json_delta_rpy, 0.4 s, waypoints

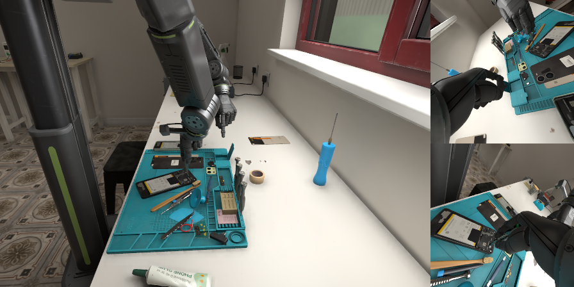R 275 -287 836, -4 1 -100, 1 100 1, 1, tips 11 32 104, 20 47 106, 5 44 104, -8 34 52, -18 34 47. L 421 -120 842, -6 0 -100, -13 99 1, 0, tips 28 -65 79, 24 -89 104, 5 -33 54, -8 -32 49, -18 -31 46. Base. Camera 190 -866 1180, 24 86 -45, 96 -26 2

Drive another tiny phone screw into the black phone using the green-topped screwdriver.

{"right": {"position": {"x": 0.6, "y": -2.4, "z": -0.2}, "rotation": {"roll": -1.2, "pitch": 0.8, "yaw": 59.2}, "grip": 0.00, "thumb": {"thumb_x": 0.9, "thumb_y": 3.7, "thumb_z": -1.0}, "index": {"index_x": -0.9, "index_y": -3.6, "index_z": -1.0}, "middle": {"middle_x": 0.1, "middle_y": -0.1, "middle_z": 0.0}, "ring": {"ring_x": -0.1, "ring_y": 0.0, "ring_z": -0.1}, "little": {"little_x": 0.2, "little_y": 0.0, "little_z": -0.1}}, "left": {"position": {"x": 0.1, "y": 0.1, "z": 0.0}, "rotation": {"roll": -0.1, "pitch": 0.0, "yaw": 0.0}, "thumb": {"thumb_x": 0.1, "thumb_y": -0.1, "thumb_z": -0.2}, "index": {"index_x": 0.4, "index_y": -3.2, "index_z": -1.9}, "middle": {"middle_x": 0.0, "middle_y": 0.0, "middle_z": -0.1}, "ring": {"ring_x": 0.0, "ring_y": 0.0, "ring_z": -0.1}, "little": {"little_x": 0.2, "little_y": 0.0, "little_z": -0.1}}}
